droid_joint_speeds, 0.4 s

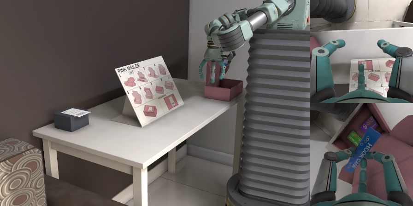R joints 69 32 -87 126 108 -115 120, 363 -108 971, 0 0 -100, 98 18 0, 22, tips 0 -26 147, 10 13 143, -10 12 143. L joints 44 63 -61 135 104 -115 34, 324 288 960, 0 0 -100, -34 94 0, 88, tips 0 51 147, 45 -26 147, -45 -26 146. Torso joints 493. Base. Camera -150 1988 1373, 40 -87 -30, -91 -42 0

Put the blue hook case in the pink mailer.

[-0.41, -0.04, 0.00, -0.30, -0.50, 0.19, 0.19, 0.95, 0.000, 0.000, 0.000, 0.000, 0.000, 0.000, 0.000, 0.000, 0.000, -0.01, 0.00, 0.00, -0.01, -0.01, 0.01, -0.01, 0.39, 0.000, 0.000, 0.000, 0.000, 0.000, 0.000, 0.000, 0.000, 0.000, 0.003, 0.000, 0.000, 0.000]
